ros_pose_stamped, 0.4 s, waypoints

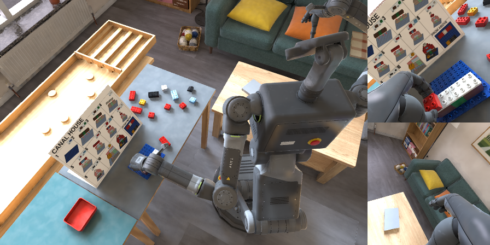R 452 -185 421, 0 1 -100, 100 0 0, 96, tips 15 -12 123, 21 106 124, 4 106 125, -13 107 122, -28 104 102. L -36 631 74, 0 1 -100, -60 -80 -1, 25, tips 15 -28 124, 23 -68 125, 6 -68 124, -10 -42 56, -22 -42 51. Base. Camera -508 416 1207, 53 1 -85, -5 -100 -4
right_pose: {position: {x: 0.4516, y: -0.1849, z: 0.4214}, orientation: {x: -0.707, y: -0.707, z: -0.002, w: 0.001}}
right_gripper: {position: 0.0960}
right_thumb: {thumb_x: 0.0149, thumb_y: -0.0120, thumb_z: 0.1231}
right_index: {index_x: 0.0211, index_y: 0.1056, index_z: 0.1242}
right_middle: {middle_x: 0.0039, middle_y: 0.1063, middle_z: 0.1253}
right_ring: {ring_x: -0.0125, ring_y: 0.1067, ring_z: 0.1216}
right_little: {little_x: -0.0281, little_y: 0.1044, little_z: 0.1022}
left_pose: {position: {x: -0.0362, y: 0.6306, z: 0.0742}, orientation: {x: -0.949, y: 0.315, z: 0.000, w: 0.006}}
left_gripper: {position: 0.0252}
left_thumb: {thumb_x: 0.0145, thumb_y: -0.0277, thumb_z: 0.1237}
left_index: {index_x: 0.0231, index_y: -0.0681, index_z: 0.1247}
left_middle: {middle_x: 0.0062, middle_y: -0.0678, middle_z: 0.1244}
left_ring: {ring_x: -0.0097, ring_y: -0.0424, ring_z: 0.0559}
left_little: {little_x: -0.0220, little_y: -0.0417, little_z: 0.0511}
base: {forward: 0.0000, left: 0.0000, turn_left: 0.000}

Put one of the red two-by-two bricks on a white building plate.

right_pose: {position: {x: 0.4517, y: -0.1837, z: 0.4214}, orientation: {x: -0.707, y: -0.707, z: -0.001, w: 0.000}}
left_pose: {position: {x: -0.0364, y: 0.6296, z: 0.0675}, orientation: {x: -0.949, y: 0.315, z: 0.000, w: -0.001}}
left_gripper: {position: 0.0101}
left_thumb: {thumb_x: 0.0197, thumb_y: -0.0638, thumb_z: 0.1077}
left_index: {index_x: 0.0214, index_y: -0.0520, index_z: 0.1198}
left_middle: {middle_x: 0.0055, middle_y: -0.0507, middle_z: 0.1179}
left_ring: {ring_x: -0.0107, ring_y: -0.0434, ring_z: 0.0559}
left_little: {little_x: -0.0216, little_y: -0.0413, little_z: 0.0517}
